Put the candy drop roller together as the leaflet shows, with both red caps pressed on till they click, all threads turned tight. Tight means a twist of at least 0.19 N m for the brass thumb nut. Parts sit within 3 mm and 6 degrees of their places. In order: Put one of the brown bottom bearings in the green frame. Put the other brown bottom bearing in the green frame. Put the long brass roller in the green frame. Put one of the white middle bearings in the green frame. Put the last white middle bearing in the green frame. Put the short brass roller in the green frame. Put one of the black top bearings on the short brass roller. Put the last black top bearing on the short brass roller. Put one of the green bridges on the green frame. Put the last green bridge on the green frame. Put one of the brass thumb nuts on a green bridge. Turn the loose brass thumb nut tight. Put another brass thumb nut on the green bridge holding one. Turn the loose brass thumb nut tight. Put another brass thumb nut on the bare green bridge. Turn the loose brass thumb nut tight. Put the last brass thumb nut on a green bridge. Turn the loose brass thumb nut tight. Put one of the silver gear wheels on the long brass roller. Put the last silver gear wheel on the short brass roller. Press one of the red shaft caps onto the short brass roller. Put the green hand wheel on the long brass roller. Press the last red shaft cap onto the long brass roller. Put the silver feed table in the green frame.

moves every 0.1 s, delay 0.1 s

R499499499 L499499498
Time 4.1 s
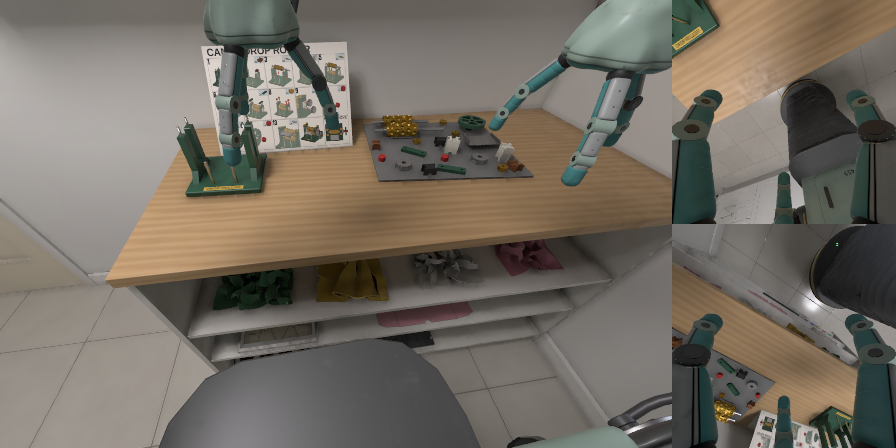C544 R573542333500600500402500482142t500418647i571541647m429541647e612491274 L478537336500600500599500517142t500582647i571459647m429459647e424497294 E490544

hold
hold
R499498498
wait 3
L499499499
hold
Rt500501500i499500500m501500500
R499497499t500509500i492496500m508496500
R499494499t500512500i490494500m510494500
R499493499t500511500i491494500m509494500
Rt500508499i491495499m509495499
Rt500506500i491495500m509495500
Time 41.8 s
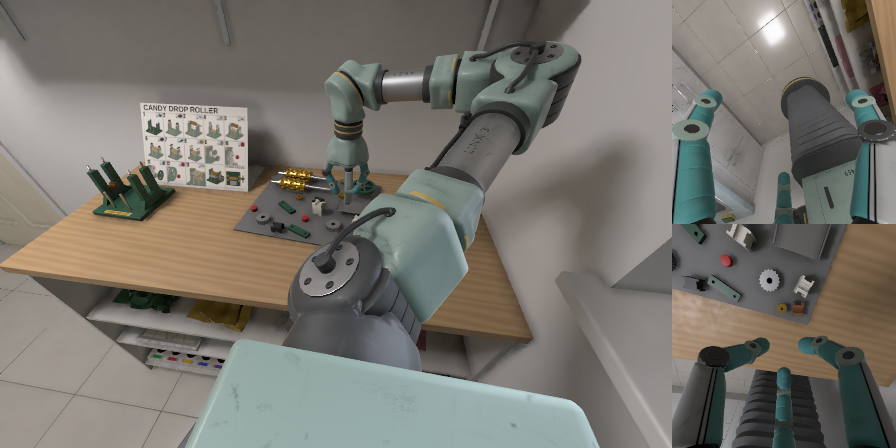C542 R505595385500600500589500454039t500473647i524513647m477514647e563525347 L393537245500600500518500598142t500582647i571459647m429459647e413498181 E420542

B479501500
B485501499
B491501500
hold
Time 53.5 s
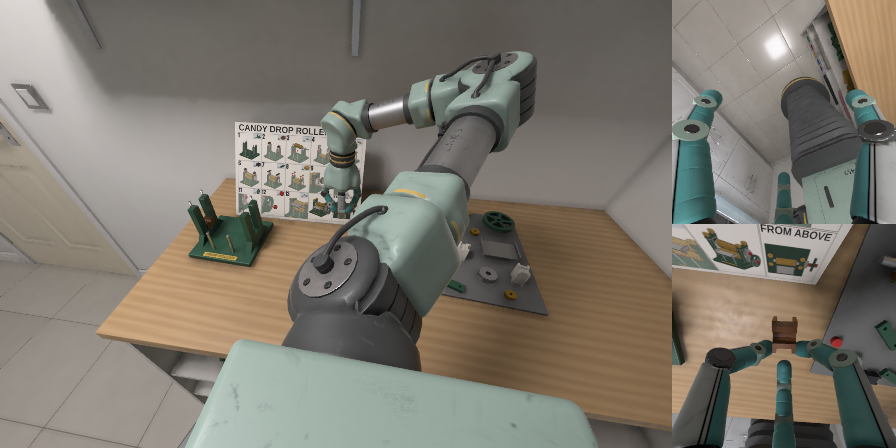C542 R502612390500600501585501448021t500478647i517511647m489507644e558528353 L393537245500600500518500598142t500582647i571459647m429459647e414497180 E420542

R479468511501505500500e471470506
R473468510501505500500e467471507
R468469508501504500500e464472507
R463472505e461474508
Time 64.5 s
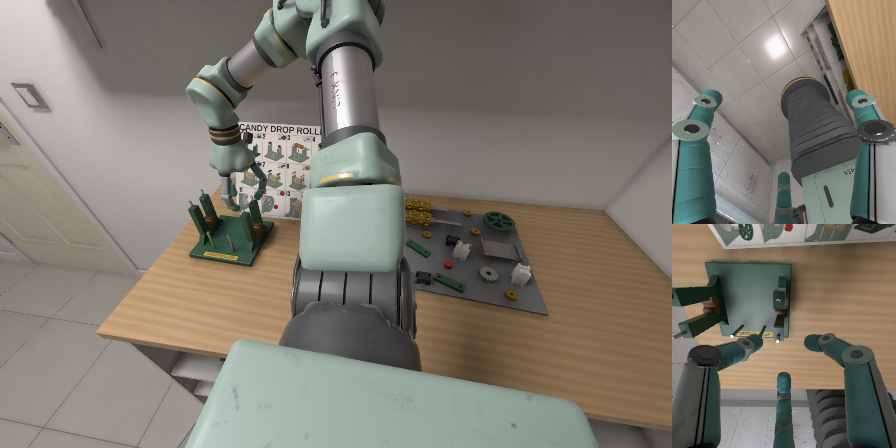C542 R443596382497600500577502437061t500461647i533519647m467519647e504503360 L394537245501600500518500598142t500582647i571459647m429459647e415497180 E420542

R568509511500501499500t500477500i524514500m477514500
R568512511t500484499i516509499
R568512510500501499500t500490499
R568512511500501499500
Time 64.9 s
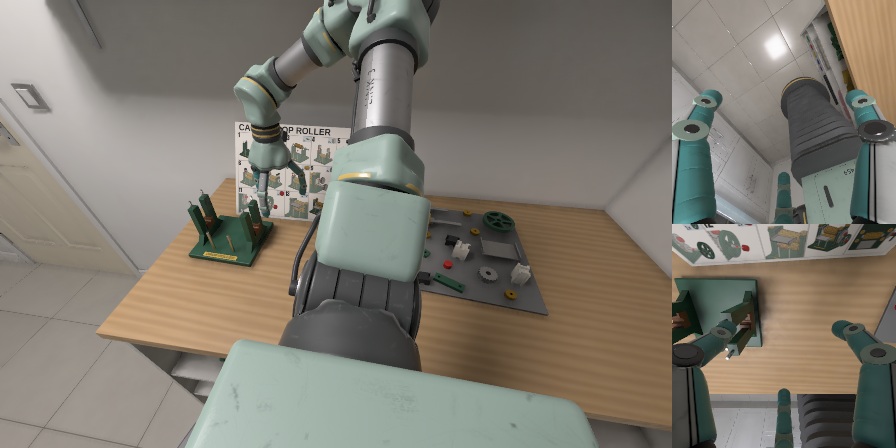C542 R464598386497600500577502436123t500431647i560535647m440535647e520502357 L394537245500600500518500598142t500582647i571459647m429459647e415497180 E420542

R568511510500502499500
R568511511t500500501
R568512511
R569512511500501498500t500501500
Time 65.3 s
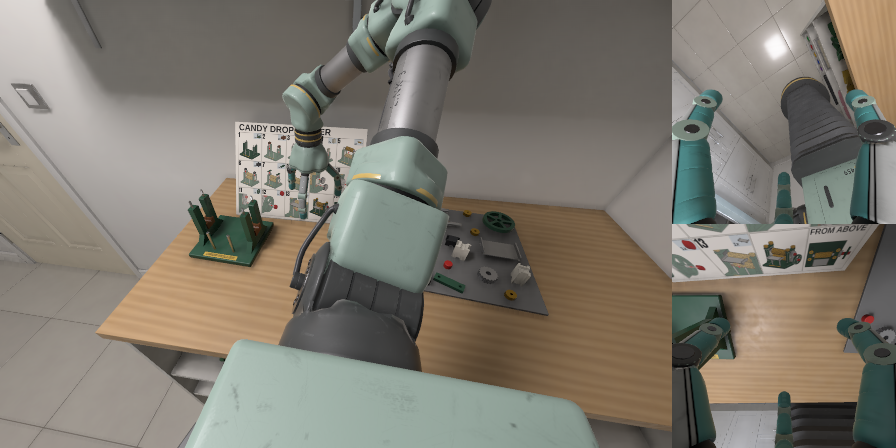C542 R486602390498600500575502434130t500426646i563536646m437537647e533502354 L394537245501600500518500598142t500582647i571459647m429459647e415497180 E420542

R568512511
R568511511
R568511511501501499500
R568511511
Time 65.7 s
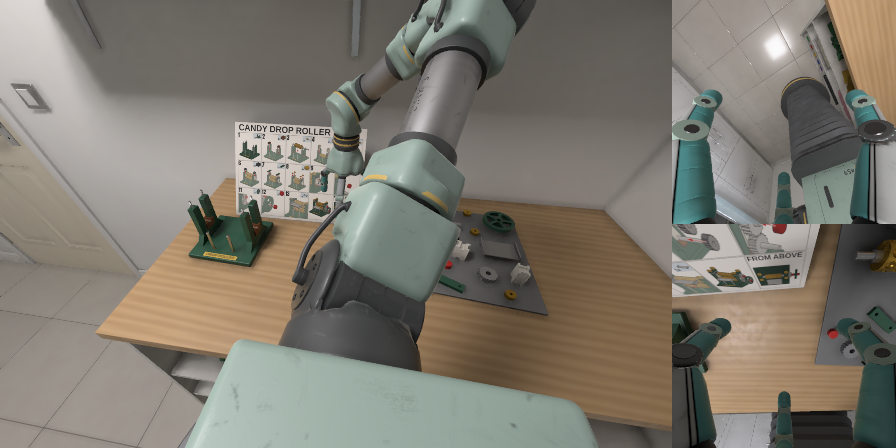C542 R507606394499600499575500434129t500427646i563536646m437537647e543504350 L393537245500600500518500598142t500582647i571459647m429459647e415497180 E420542

R568512511501502499500 L501499498
R568512511
R568512511
R568512511500501499500
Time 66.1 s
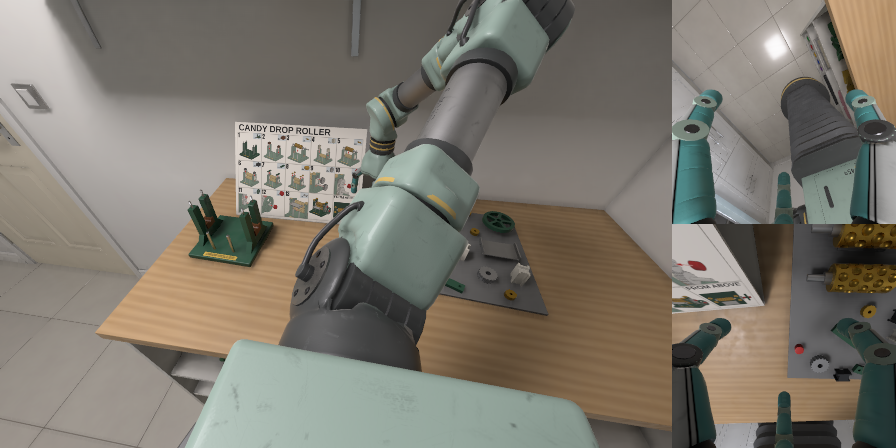C542 R529610398499600500574501433129t500427646i563536646m437537647e552508347 L393537245500600500518500598142t500582647i571459647m429459647e414497180 E420542

R567514510
R564516510500501499500
R551520507
R535521505
